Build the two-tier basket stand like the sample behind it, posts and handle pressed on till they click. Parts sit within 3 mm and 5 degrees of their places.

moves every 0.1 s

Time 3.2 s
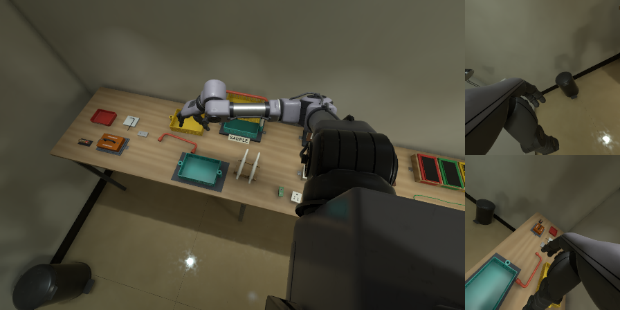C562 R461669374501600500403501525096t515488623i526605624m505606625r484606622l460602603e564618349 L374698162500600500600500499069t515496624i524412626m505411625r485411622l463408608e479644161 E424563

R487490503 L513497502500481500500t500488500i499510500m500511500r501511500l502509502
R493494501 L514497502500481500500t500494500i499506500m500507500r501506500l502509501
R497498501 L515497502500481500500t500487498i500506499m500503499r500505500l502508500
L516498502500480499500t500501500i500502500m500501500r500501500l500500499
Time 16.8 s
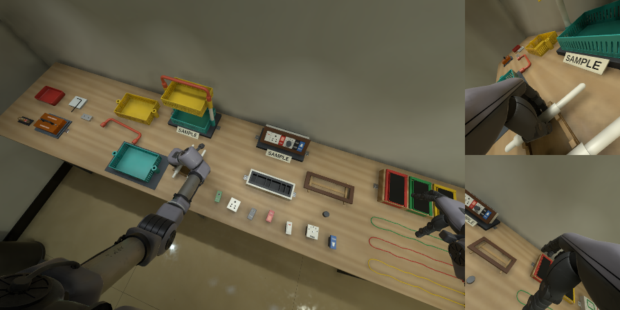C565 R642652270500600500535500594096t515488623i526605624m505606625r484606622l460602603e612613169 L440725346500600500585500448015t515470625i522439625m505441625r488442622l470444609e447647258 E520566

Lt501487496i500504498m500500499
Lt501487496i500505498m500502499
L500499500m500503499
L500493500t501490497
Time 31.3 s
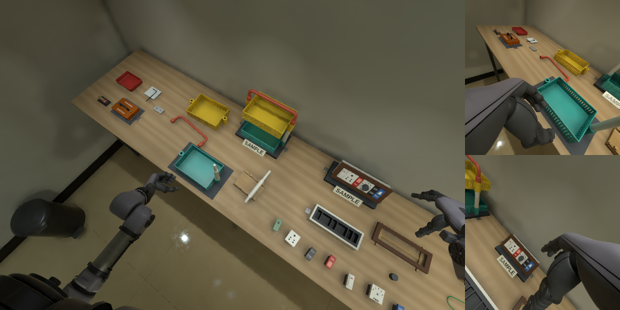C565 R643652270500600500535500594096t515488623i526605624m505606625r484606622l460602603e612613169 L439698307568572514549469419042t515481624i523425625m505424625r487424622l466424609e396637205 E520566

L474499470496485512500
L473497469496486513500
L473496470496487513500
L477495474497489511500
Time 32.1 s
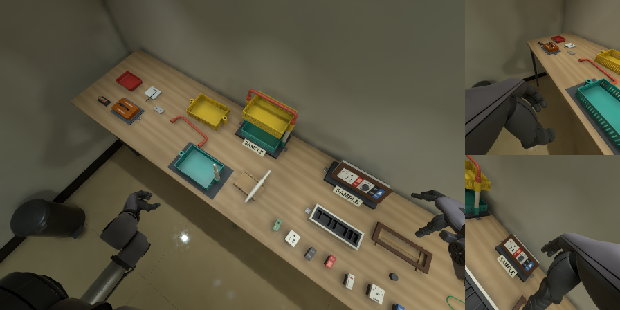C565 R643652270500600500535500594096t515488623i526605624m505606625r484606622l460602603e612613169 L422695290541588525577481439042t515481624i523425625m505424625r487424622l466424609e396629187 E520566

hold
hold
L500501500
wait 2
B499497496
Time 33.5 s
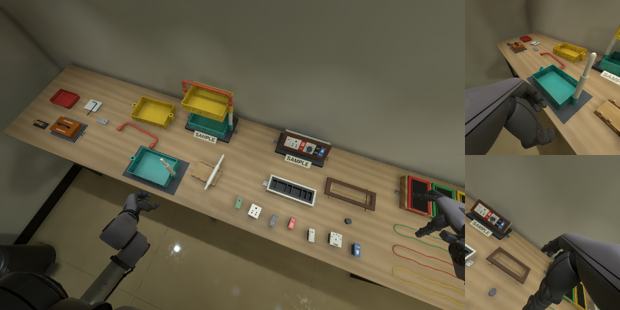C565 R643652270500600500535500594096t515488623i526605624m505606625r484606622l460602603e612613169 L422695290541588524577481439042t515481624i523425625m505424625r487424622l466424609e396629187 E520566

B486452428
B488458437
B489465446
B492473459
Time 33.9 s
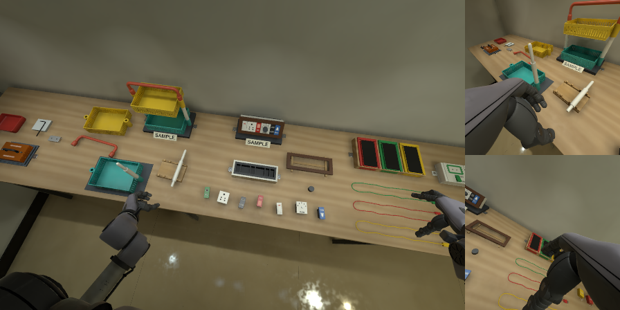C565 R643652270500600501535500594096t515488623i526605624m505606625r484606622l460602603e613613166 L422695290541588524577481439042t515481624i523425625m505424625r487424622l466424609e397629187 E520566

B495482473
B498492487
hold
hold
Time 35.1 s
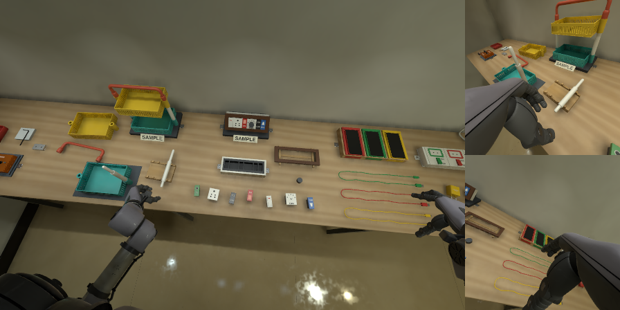C565 R642652270500600500535500594096t515488623i526605624m505606625r484606622l460602603e612613169 L420697299532592523582485444042t515481624i523425625m505424625r487424622l466424609e401635194 E520566

L501505550491489513500
L502506554491488513500
L504507555490487513500
L504508554490487512500
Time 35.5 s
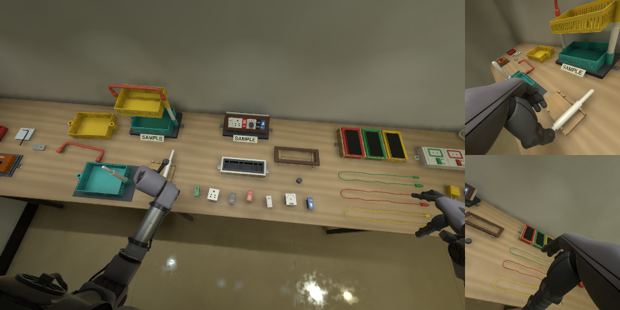C565 R642652270500600500535500594096t515488623i526605624m505606625r484606622l460602603e612613169 L421700320512598513592494461042t515481624i523425625m505424625r487424622l466424609e419650220 E520566

L504510552489488511500
L503513545489490509500
L501519529491493506500
L500525514
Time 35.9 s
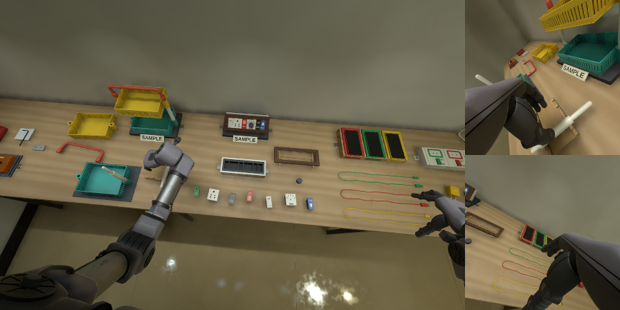C565 R643652271500600500535500594096t515488623i526605624m505606625r484606622l460602603e612613169 L421706336500600500596500473042t515481624i523425625m505424625r487424622l466424609e433650247 E520566

L499524503499499501500
L500517500
L501508500500500500500
hold
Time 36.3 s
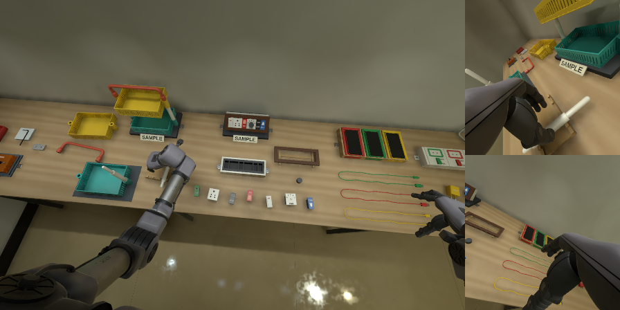C565 R643652270500600500535500594096t515488623i526605624m505606625r484606622l460602603e612613169 L421713336500600500596500474042t515481624i523425625m505424625r487424622l466424609e435650250 E520566

L500500500
hold
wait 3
L500508500
L500517499t500497500i500501500m500501500r500502500l500502500
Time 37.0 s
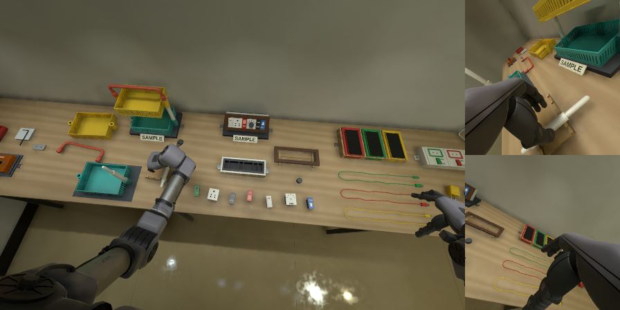C565 R642652270500600500535500594096t515488623i526605624m505606625r484606622l460602603e612613169 L421715336500600500596500473042t515481624i523425625m505424625r487424622l466424609e435650250 E520566

L500523499t500495500i500504500m500505500r500505500l501504500
L500524499t500496500l501504500
L500521500t500497499i500501500m500501500
L500514500t500493499i500502500m500501500
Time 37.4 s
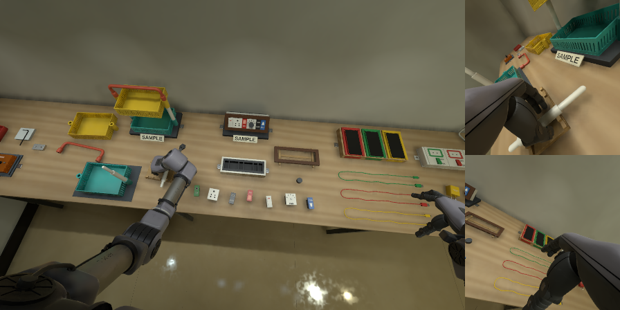C565 R643652270500600500535500594096t515488623i526605624m505606625r484606622l460602603e612613169 L421724336500600500596500473033t515476624i523428625m505428625r487429622l467428609e437649252 E520566

L500507500t500501500i500499500
Lt500497500i500502500m500502500
Lt500503500i500501500m500501500
Lt500500501i500501500m500501500r500503500l500502500
Lt500497500i500503500m500504500r501506500l501505500
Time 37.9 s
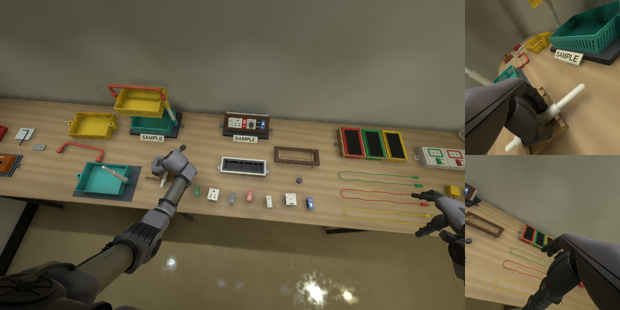C565 R642652270500600500535500594096t515488623i526605624m505606625r484606622l460602603e612613169 L421725336500600500596500473031t515475624i523430625m505430625r487430622l467429609e437649253 E520566

Li500504500m500505500
Lt500495500m500505500r501506500l501505500
Lt500496500i500504500m500505500r501506500l501505500
Li500504500m500505500r501506500l501505500
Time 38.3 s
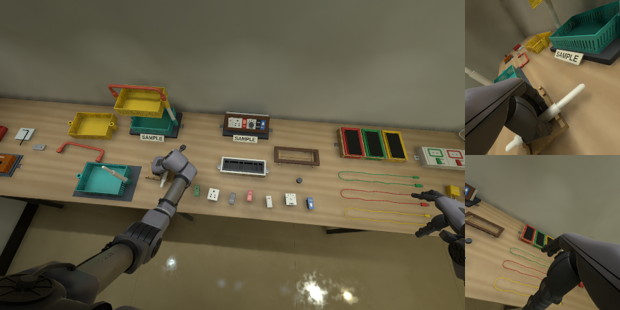C565 R643652270500600500535500594096t515488623i526605624m505606625r484606622l460602603e612613169 L421725336500600500596500473021t515470624i522434625m505436625r488437622l468435609e437649253 E520566

Lt500496500i500504500m500505500r501506499l501505500
Lt500496500i500504500m500505500r501506499l501505500
Lt500501500i500504500m500502500r500501499l501505500
Li500505500m500499500l501505500
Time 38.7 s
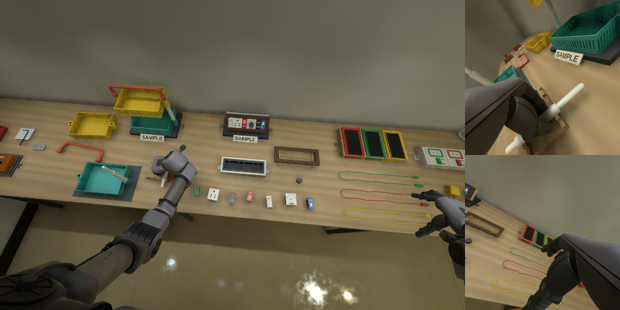C565 R642652270500600500535500594096t515488623i526605624m505606625r484606622l460602603e612613169 L421725336500600500596500473016t515470625i522438625m505440626r488442622l470441609e437649253 E520566

Lt500493498i500501499m500501499r500501500l500502500
Lt501487497i500501499m500503499r500501500
L500499500t501484496i500503499m500504499
L500493500t501487497i500505499r500502499
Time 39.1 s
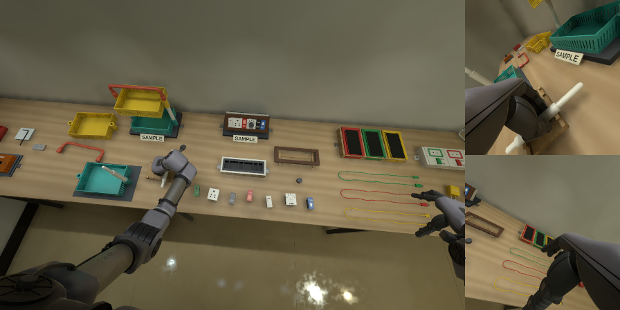C565 R643652270500600500535500594096t515488623i526605624m505606625r484606622l460602603e612613169 L421725336500600500596500473014t515468624i522437625m505440626r488441622l470443609e437649253 E520566

L500486500i499506498r500503499
L500480500t500489497i499507498m500505498
L500477500
L499481501
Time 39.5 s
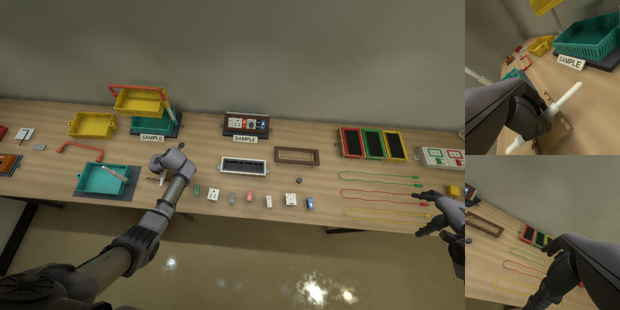C565 R643652270500600500535500594096t515488623i526605624m505606625r484606622l460602603e612613169 L421719336500600500596500473014t515468625i522438625m505440626r488442622l470443609e435650250 E520566

L499487501
L500493500
hold
hold
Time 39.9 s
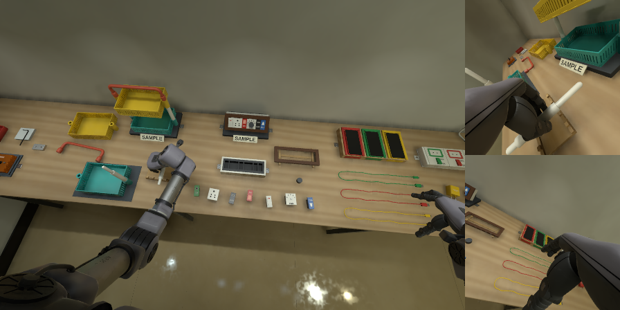C565 R643652270500600500535500594096t515488623i526605624m505606625r484606622l460602603e612613169 L421714336500600500596500474014t515468625i522438625m505440626r488442622l470443609e435650250 E520566

hold
hold
L503497501502502498500
L505494501503503495500
L508489501505505492500
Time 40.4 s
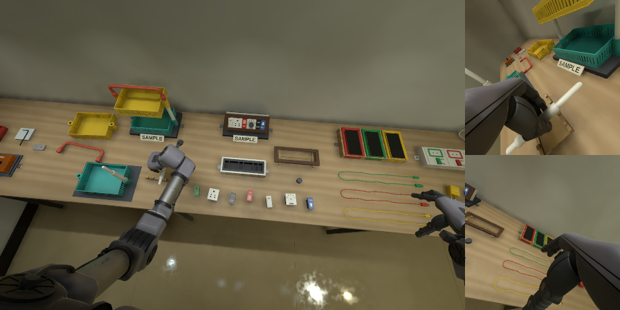C565 R643652270500600500535500594096t515488623i526605624m505606625r484606622l460602603e612613169 L422713336503600502596498471014t515468625i522438625m505440626r488442622l470443609e434650248 E520566

L511484502508507490500
L515480502509509489500
L517478503510511488500
L518477504510511488500
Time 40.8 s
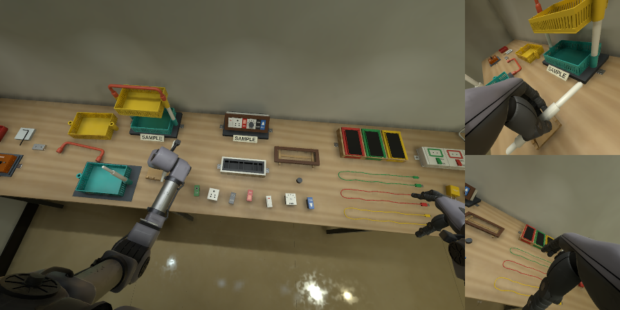C565 R643652270500600500535500594096t515488623i526605624m505606625r484606622l460602603e612613169 L429704338520597513590487458014t515468625i522438625m505440626r488442622l470443609e429651240 E520566

L517477504510511488500
L519477505510511487500
L519477505510510487500
L520476506511510487500
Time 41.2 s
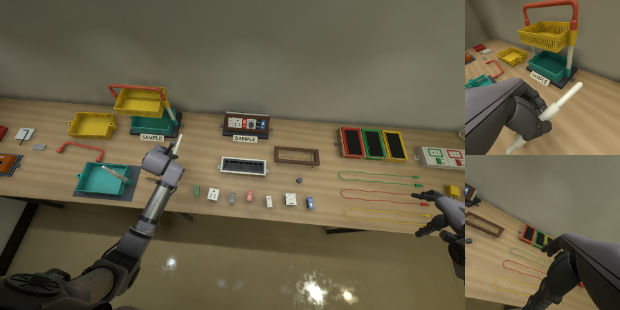C565 R643652270500600500535500594096t515488623i526605624m505606625r484606622l460602603e612613169 L438694340539589522579479443014t515468625i522438625m505440626r488442622l470443609e423651234 E520566

L520477505511510488500
L522476504511511487500
L522475504510511487500
L521474503510510487500
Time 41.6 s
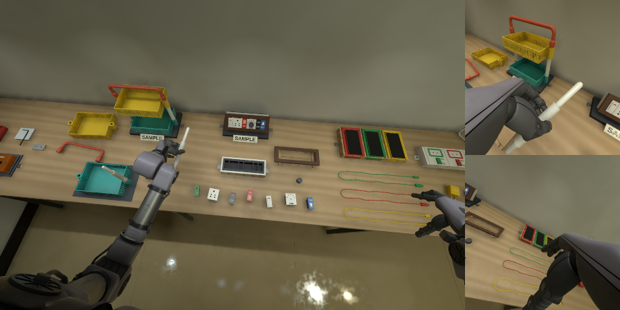C565 R643652270500600500535500594096t515488623i526605624m505606625r484606622l460602603e612613169 L447684342558577527565476428014t515468625i522438625m505440626r488442622l470443609e418650231 E520566

L522474502510510487500
L523473501510510487500
L523473501510511487500
L521474500510510488500
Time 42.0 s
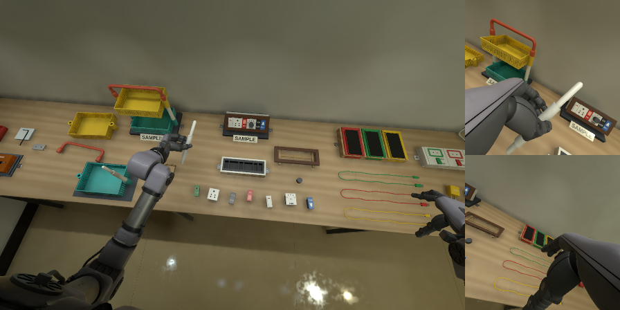C565 R643652270500600500535500594096t515488623i526605624m505606625r484606622l460602603e612613169 L458672343575560527549477416014t515468625i522438625m505440626r488442622l470443609e414649229 E520566

L519476499510509488500
L517480499509508490500
L514483500507507492500
L510487500505505494500
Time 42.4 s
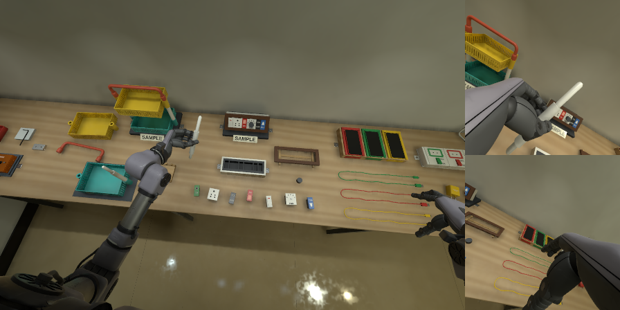C565 R643652270500600500535500594096t515488623i526605624m505606625r484606622l460602603e612613169 L466663342586545525536482409014t515468625i522438625m505440626r488442622l470443609e411648229 E520566

L505491500503503496500
hold
L501499500
hold
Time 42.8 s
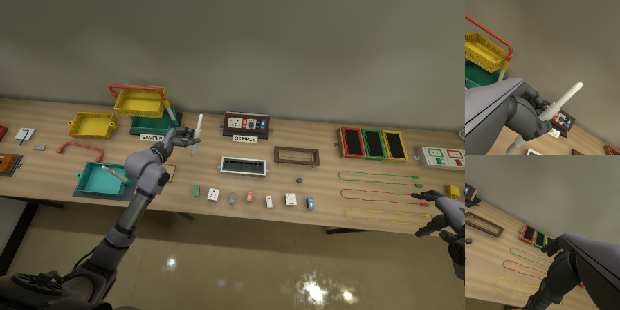C565 R642652270500600500535500594096t515488623i526605624m505606625r484606622l460602603e612613169 L467660342588542523533483407014t515468625i522438625m505440626r488442622l470443609e410648229 E520566

hold
B500501501
B501505504
B501514510
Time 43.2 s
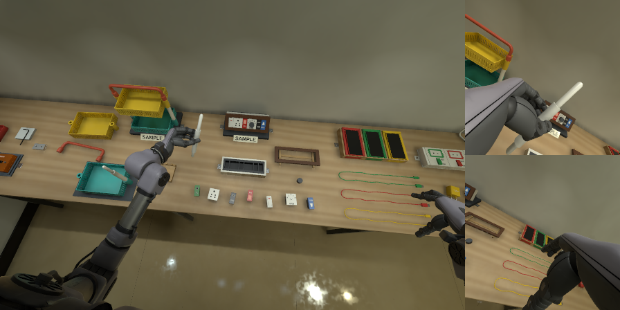C565 R643652270500600500535500594096t515488623i526605624m505606625r484606622l460602603e612613169 L467660342588542523533483407014t515468625i522438625m505440626r488442622l470443609e410648229 E520566

B502524517
B503534524
B504542531
B504550537
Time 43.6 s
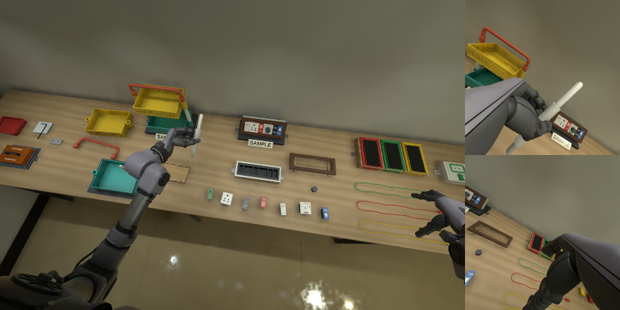C565 R643652270500600500535500594096t515488623i526605624m505606625r484606622l460602603e612613169 L467660342588542524533483407014t515468625i522438625m505440626r488442622l470443609e410648229 E520566

B504557542
B504563546
B504567549
B505570551
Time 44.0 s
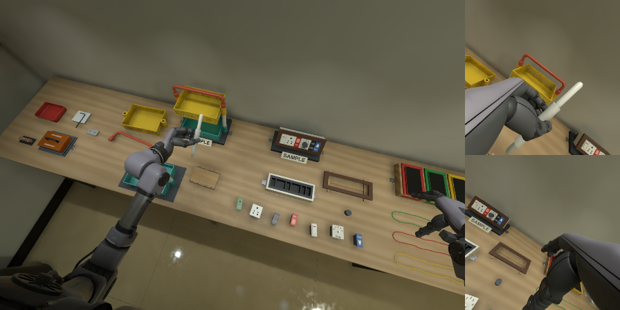C565 R643652270500600500535500594096t515488623i526605624m505606625r484606622l460602603e612613169 L467660342588542523533483407014t515468625i522438625m505440626r488442622l470443609e410648229 E520566

B505570551
B504570552
B504570552
Lt500490497m500505498r500503499 B504565548
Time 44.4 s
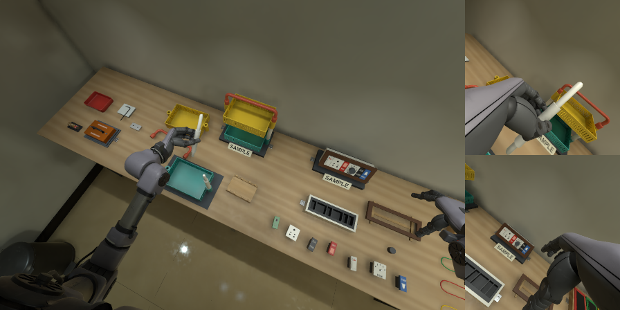C565 R642652271500600500535500594096t515488623i526605624m505606625r484606622l460602603e612614169 L467660343588542523533483407014t515468625i522438625m505440626r488442622l470443609e411648229 E520566

B504562545
B504555540
B504548535
B503541530
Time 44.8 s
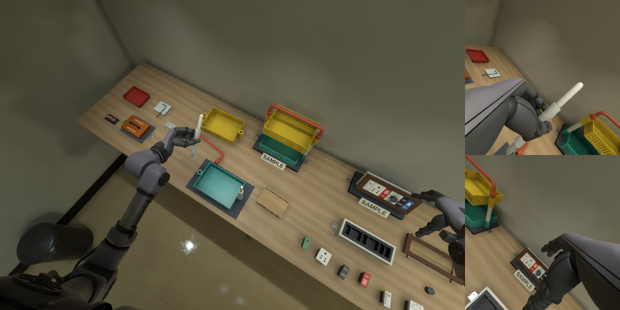C565 R642652270500600500535500594096t515488623i526605624m505606625r484606622l460602603e610613172 L467660342588542523533483407014t515468625i522439625m505441625r488442622l470443609e408648229 E520566

B503531523
B502521516
B501511509
hold
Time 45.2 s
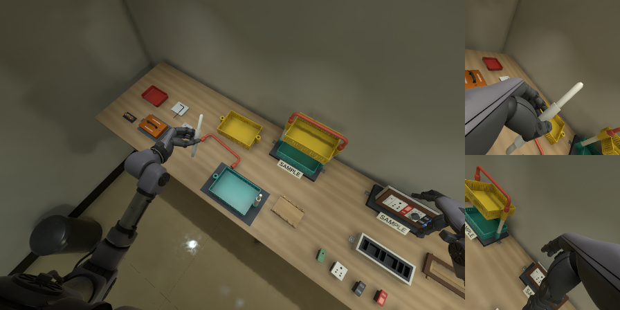C565 R642652271500600500535500594096t515488623i526605624m505606625r484606622l460602603e612614169 L467660342588542523533483407014t515468625i522439625m505441625r488442622l470443609e410648229 E520566

hold
hold
hold
hold
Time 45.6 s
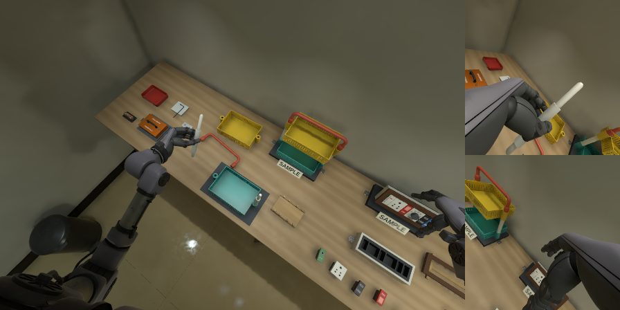C565 R642652270500600500535500594096t515488623i526605624m505606625r484606622l460602603e612613169 L467660342588542523533483407014t515468625i522439625m505441625r488442622l470443609e411648229 E520566

L503505498500503500500
L507510495500506499500
L511515492501510498500
L513519489502513498500
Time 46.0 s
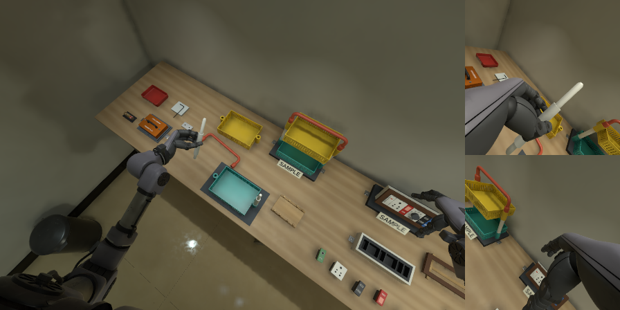C565 R643652270500600500535500594096t515488623i526605624m505606625r484606622l460602603e612613169 L470664340590540516525483405014t515468625i522439625m505441625r488442622l470443609e410648229 E520566

L514521487503514497500
L514520486505514495500
L513518486506513494500
L510515487506511494500
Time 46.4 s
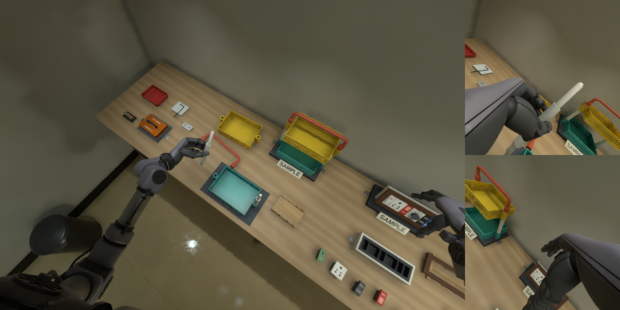C565 R643652270500600500535500594096t515488623i526605624m505606625r484606622l460602603e612613169 L476672334594534501505489401014t515468625i522439625m505441625r488442622l470443609e408647230 E520566

L509512488507509494500
L508510488507508494500
L506508490507506493500
L504507491507505493500
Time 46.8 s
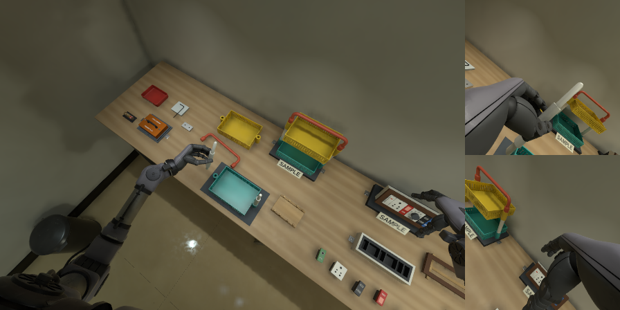C565 R643652270500600500535500594096t515488623i526605624m505606625r484606622l460602603e612613169 L480676329597525493494499400014t515468625i522439625m505441625r488442622l470443609e405646232 E520566

L503507491507503492500
L503507492507502492500
L502509493506500491500
L502511494505498490500
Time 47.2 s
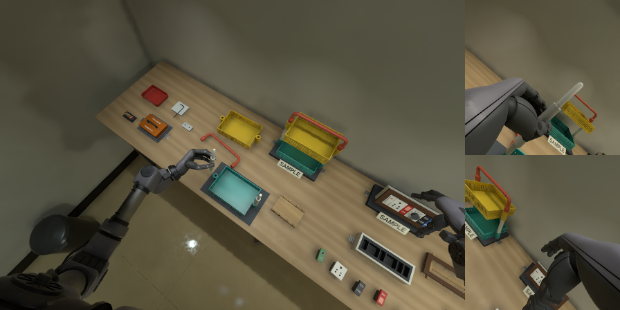C565 R642652270500600500535500594096t515488623i526605624m505606625r484606622l460602603e612613169 L481679325599514493492509401014t515468625i522439625m505441625r488442622l470443609e405645234 E520566

L501514495503497490500
L500516496503496491500
L500518498502497494500
L500521499
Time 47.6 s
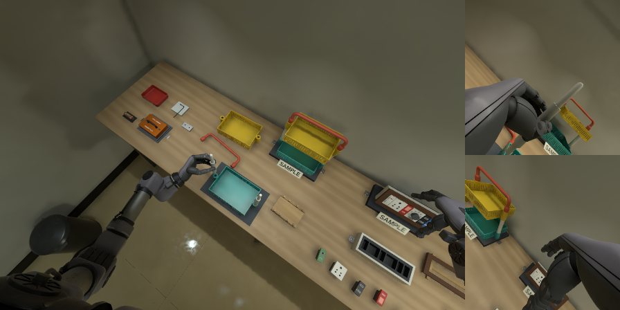C565 R643652270500600500535500594096t515488623i526605624m505606625r484606622l460602603e612613169 L481685324600502498498514401014t515468625i522439625m505441625r488442622l470443609e409647237 E520566

L500519500500500499500
L500515500
hold
L500502500
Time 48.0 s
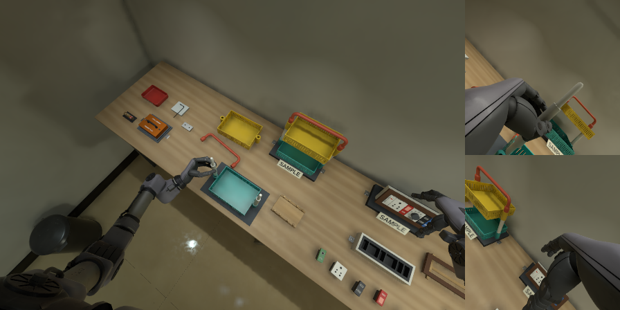C565 R643652270500600500535500594096t515488623i526605624m505606625r484606622l460602603e612613169 L481691324600501498498514401014t515468625i522439625m505441625r488442622l470443609e413648240 E520566

L500500501
hold
hold
hold
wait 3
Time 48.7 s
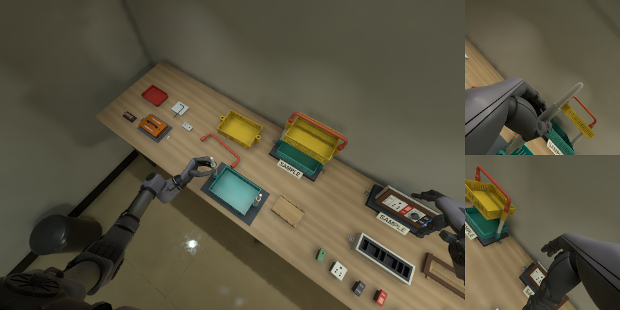C565 R643652270500600500535500594096t515488623i526605624m505606625r484606622l460602603e612613169 L481691324600501498498514401014t515468625i522439625m505441625r488442622l470443609e413648240 E520566

L498505499
L497510499
L498510499500500499500
L499507500
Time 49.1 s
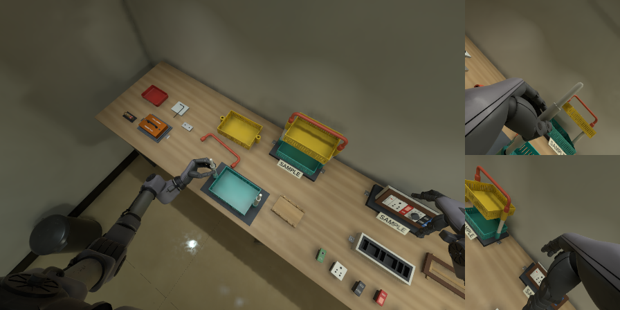C565 R643652270500600500535500594096t515488623i526605624m505606625r484606622l460602603e612613169 L480694324600500498498514401014t515468625i522439625m505441625r488442622l470443609e414648242 E520566

L500504500
hold
hold
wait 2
L500507500
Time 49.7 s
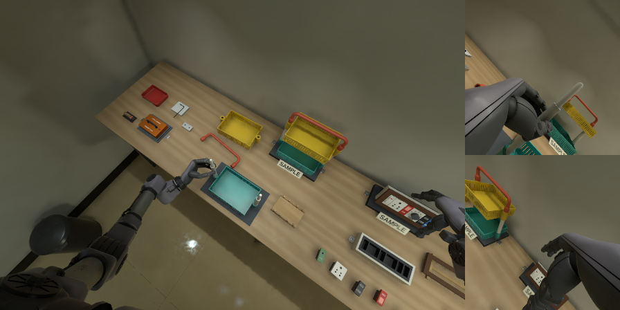C565 R643652270500600500535500594096t515488623i526605624m505606625r484606622l460602603e612613169 L480695324600500498498514401014t515468625i522439625m505441625r488442622l470443609e415648243 E520566

L500514500
L500515500
L500512500
L499508500
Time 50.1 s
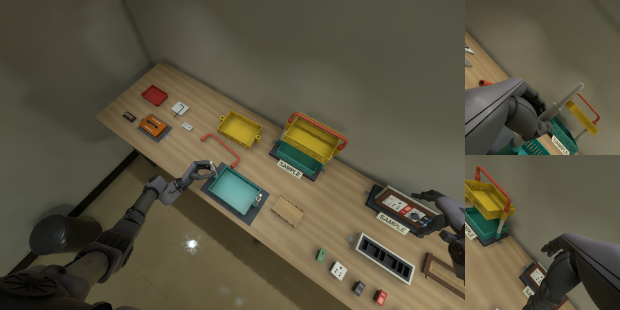C565 R643652270500600500535500594096t515488623i526605624m505606625r484606622l460602603e612613169 L480701324600500498498514401014t515469625i522439625m505441625r488442622l470443609e418648248 E520566

Lt501491498i500503499m500503499
L500500500t500497499i500501499m500501499r500501500
Lt500501500i500499500m500499500r500499500
Ll500499500
